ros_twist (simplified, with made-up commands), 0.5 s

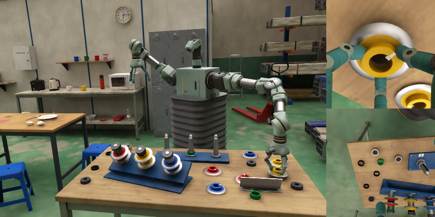R 373 -254 463, 0 0 -100, 0 100 0, 142, tips 0 -82 147, 71 41 147, -71 41 147. L 272 708 38, 0 0 -100, 30 -95 0, 44, tips 0 30 145, 26 -15 145, -26 -15 145. Base. Camera 1517 1170 647, -68 -70 -21, -71 70 -5

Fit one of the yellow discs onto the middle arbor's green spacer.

right_twist: {linear: {x: -0.001, y: -0.002, z: 0.000}, angular: {x: 0.00, y: 0.00, z: 0.00}}
right_gripper: {position: 0.142}
right_thumb: {thumb_x: 0.000, thumb_y: 0.000, thumb_z: 0.000}
right_index: {index_x: 0.000, index_y: 0.000, index_z: 0.000}
right_middle: {middle_x: 0.000, middle_y: 0.000, middle_z: 0.000}
left_twist: {linear: {x: 0.047, y: -0.224, z: 0.119}, angular: {x: 0.01, y: 0.00, z: -0.73}}
left_gripper: {position: 0.029}
left_thumb: {thumb_x: 0.000, thumb_y: 0.000, thumb_z: 0.000}
left_index: {index_x: 0.000, index_y: 0.000, index_z: 0.000}
left_middle: {middle_x: 0.000, middle_y: 0.000, middle_z: 0.000}
cmd_vel: {linear: {x: 0.000, y: 0.000}, angular: {z: 0.000}}
